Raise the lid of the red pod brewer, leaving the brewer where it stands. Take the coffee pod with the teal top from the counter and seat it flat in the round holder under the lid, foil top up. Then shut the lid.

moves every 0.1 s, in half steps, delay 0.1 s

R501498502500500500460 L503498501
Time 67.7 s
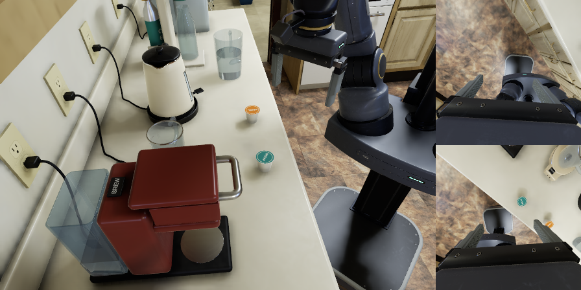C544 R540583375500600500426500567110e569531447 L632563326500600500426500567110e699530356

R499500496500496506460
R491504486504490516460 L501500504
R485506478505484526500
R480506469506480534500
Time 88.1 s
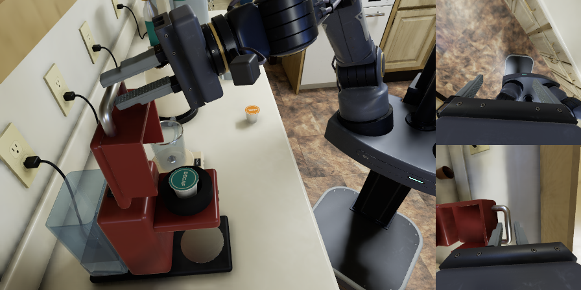C544 R464546327406522476477403499025e557544410 L632563326500600500426500567110e699530357

hold
R503500501
hold
hold
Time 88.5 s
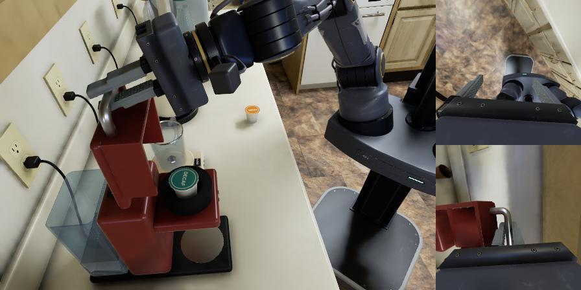C544 R461547326406522476477403499014e555546408 L632563326500600500426500567110e699530357

hold
R503496503501500502494
hold
hold
hold
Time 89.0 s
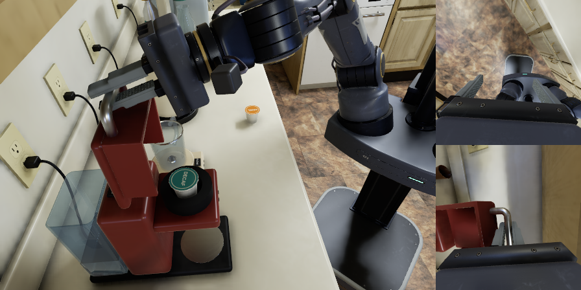C544 R461547326405522476477403500014e555546408 L632563326500600500426500567110e699530357

hold
R504494505
R506494504
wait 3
R517496506
R534498506
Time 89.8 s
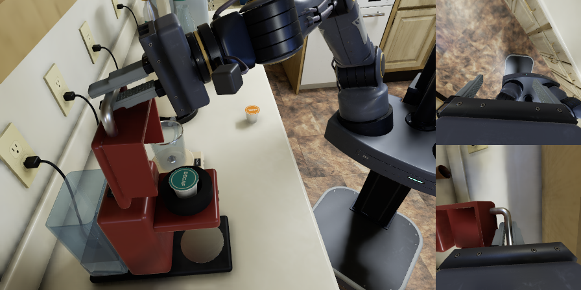C544 R461547326405522476478402500014e556546408 L632563326500600500426500567110e699530357

R554506507501500497500
R569512506e520476524
R579524506e523476526
R584536507
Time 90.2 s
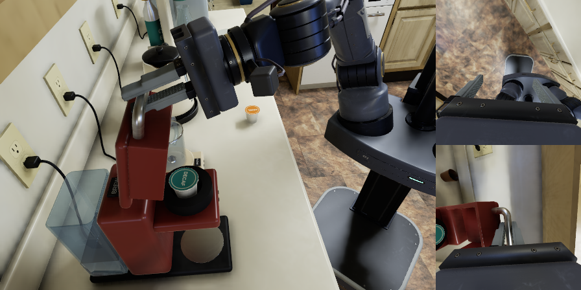C544 R475551327406522475477403500014e561540414 L632563326500600500426500567110e699530357

R584550507503500497500
R581562506
R572574505
R562580504
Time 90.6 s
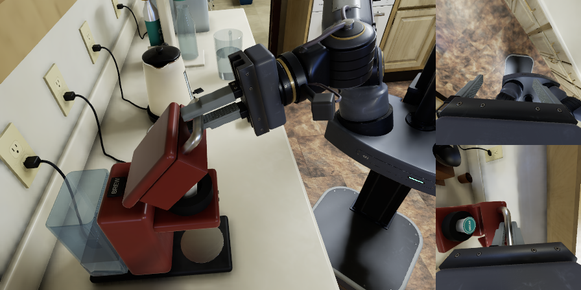C544 R489561328406522475477403500014e565536417 L632563326500600500426500567110e699530357

R546584504502502495500
R535584502
R522578502500500496500
R513568501
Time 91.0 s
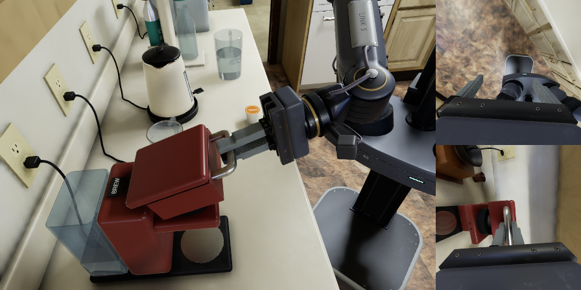C544 R499580328406524476476403499014e566537414 L632563326500600500426500567110e699530357

R507556502
R504540500
R502526499
R500516500
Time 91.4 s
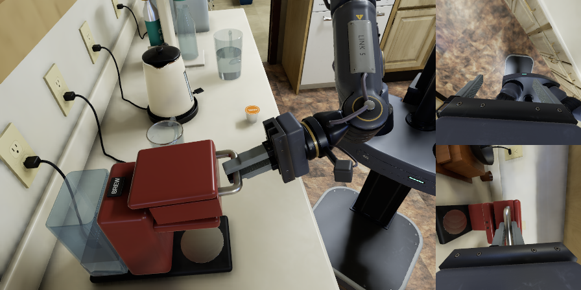C544 R500589328406524476475403499014e566538411 L632563326500600500426500567110e699530356

R500510500
R500506500
R500504500
R500504500
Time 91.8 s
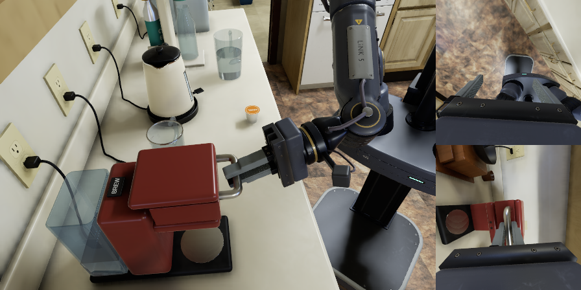C544 R500591328406524476475403499014e565539410 L632563326500600500426500567110e699530357

R500504500
R500504500
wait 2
R501498502500500500500
hold
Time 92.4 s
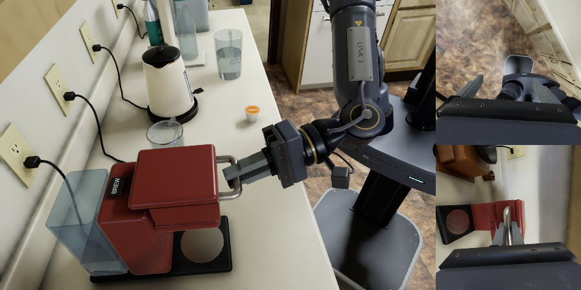C544 R500592328406524476475403499014e565539410 L632563326500600500426500567110e699530356

hold
hold
hold
hold
hold
hold
R501498502500500500522
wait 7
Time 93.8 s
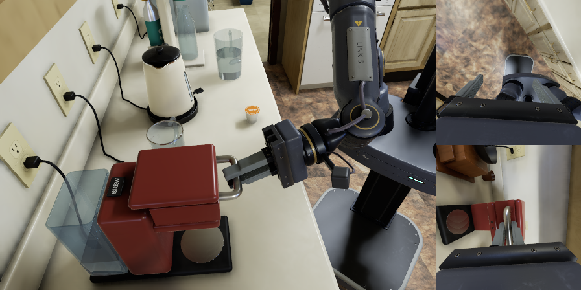C544 R500592328406524476475403499016e565539410 L632563326500600500426500567110e699530357

hold
hold
R506498504
R526494507499500498500
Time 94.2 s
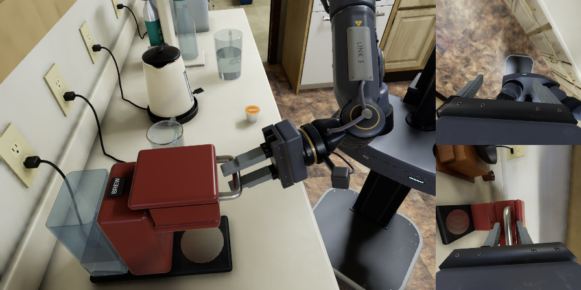C544 R500592328406524476475403499036e565539410 L632563326500600500426500567110e699530357

R547488512
R565482518
R573478524
R572478522500498500500
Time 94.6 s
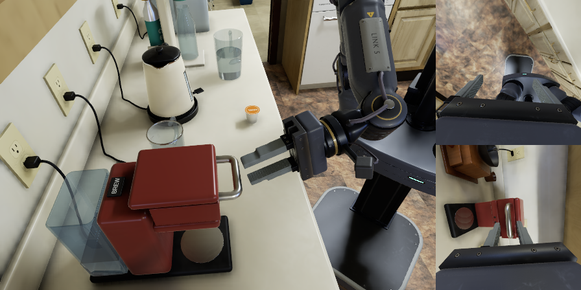C544 R510589331406525476475403499036e568537413 L632563326500600500426500567110e699530357

R565480518
R553484516
R537488514
R520492507
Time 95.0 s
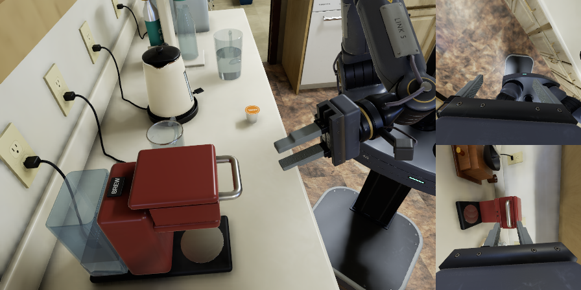C544 R524585334406525475475403499036e573533418 L632563326500600500426500567110e699530356

hold
hold
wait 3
R499500503
hold
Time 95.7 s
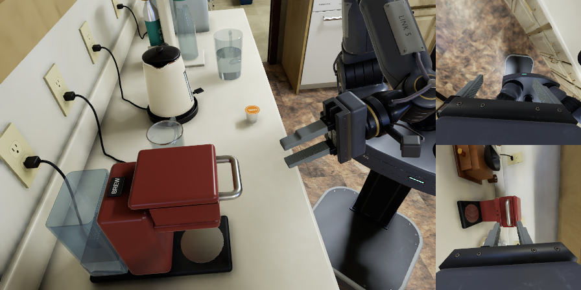C544 R525585335406525475474403499036e573533418 L632563326500600500426500567110e699530356

R499500503
R501500502
hold
hold
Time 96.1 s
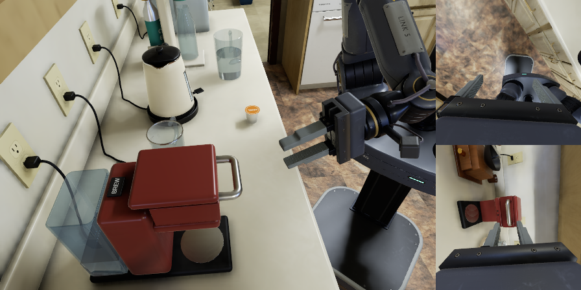C544 R524585334406525475474403499036e573533417 L632563326500600500426500567110e699530356

hold
hold
hold
hold
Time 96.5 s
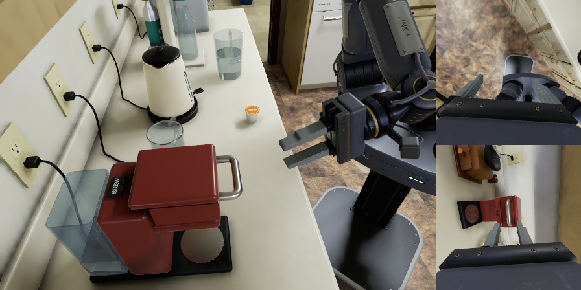C544 R524585334406525475474403499036e573533417 L632563326500600500426500567110e699530356

done
